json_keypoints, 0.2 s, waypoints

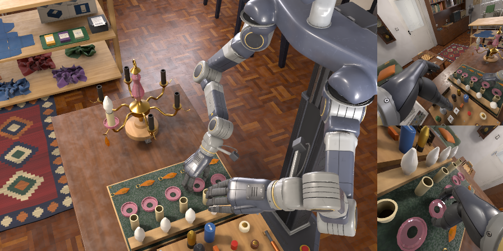R 403 -25 16, 0 0 -100, 97 23 0, 51, tips 15 14 125, 23 80 126, 6 80 125, -10 40 63, -21 39 57. L 486 310 432, -7 -42 -91, -85 50 -16, 96, tips 15 12 123, 21 -106 124, 4 -106 125, -13 -107 122, -28 -104 102. Base. Camera 830 738 1217, -32 -62 -72, -89 45 0
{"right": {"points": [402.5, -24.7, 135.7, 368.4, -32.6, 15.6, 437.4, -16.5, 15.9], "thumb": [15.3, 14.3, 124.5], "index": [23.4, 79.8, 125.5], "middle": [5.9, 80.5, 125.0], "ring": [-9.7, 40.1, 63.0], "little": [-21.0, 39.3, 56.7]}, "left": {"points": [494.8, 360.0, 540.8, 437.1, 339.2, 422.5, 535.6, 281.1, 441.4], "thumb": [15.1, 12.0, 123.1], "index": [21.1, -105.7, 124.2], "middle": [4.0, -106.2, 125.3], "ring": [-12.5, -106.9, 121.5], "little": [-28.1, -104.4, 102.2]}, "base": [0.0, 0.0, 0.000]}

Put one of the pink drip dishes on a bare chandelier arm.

{"right": {"points": [402.4, -24.8, 135.9, 376.0, -30.9, 15.8, 429.8, -18.4, 16.0], "thumb": [15.3, 27.9, 122.4], "index": [22.7, 71.2, 124.1], "middle": [5.9, 71.8, 123.5], "ring": [-9.7, 40.2, 60.8], "little": [-20.6, 39.8, 54.8]}, "left": {"points": [494.8, 359.8, 540.9, 437.0, 339.1, 422.6, 535.6, 280.9, 441.5]}, "base": [-0.2, 0.2, 0.000]}
